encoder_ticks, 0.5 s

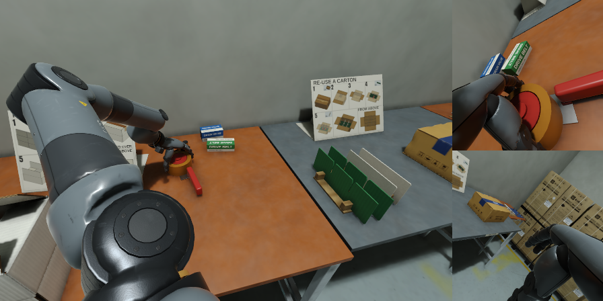R joints 35 80 -31 135 32 -67 68, 583 -220 1100, 41 -3 -91, 91 2 41, 88, tips 17 -6 124, 28 99 125, 6 99 125, -17 100 121. L joints 72 118 -119 81 164 -26 -59, 315 725 856, 0 -1 -100, -97 -23 0, 96, tips 16 8 122, 30 -111 119, 6 -109 124, -17 -102 123. Torso joints 632. Base. Head 55 36. Camera 100 71 1402, 46 66 -59, 82 -57 0
2446,2962,1692,3587,2407,1280,2826,88,17,-6,124,28,99,125,6,99,125,-17,100,121,2863,3396,689,2969,3909,1756,1376,96,16,8,122,30,-111,119,6,-109,124,-17,-102,123,632,0,0,2048,2673,2461

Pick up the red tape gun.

2437,2964,1692,3588,2400,1286,2829,88,17,-6,124,29,99,125,6,99,125,-18,100,121,2869,3392,680,2966,3909,1757,1376,88,17,-26,124,29,-93,124,6,-88,126,-18,-101,123,670,0,0,2048,2673,2461
